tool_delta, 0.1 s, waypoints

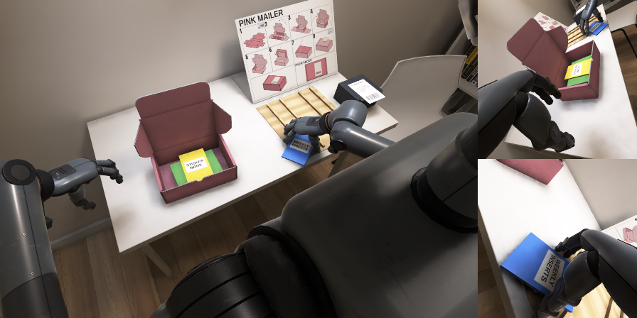R 212 702 574, 8 98 16, -87 -1 50, 96, tips 16 -10 123, 29 103 124, 6 103 125, -18 104 121. L -331 564 314, 7 99 13, -53 15 -83, 65, tips 16 -6 123, 27 -88 125, 6 -88 124, -13 -40 66. Base. Camera 1501, 0 81 59, 100 0 0

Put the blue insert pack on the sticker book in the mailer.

R500500498500500500473t500516501i499486500m500486500r501487500 L499499500500500500499t500500500i500500500m500500500r500500499 B500500500
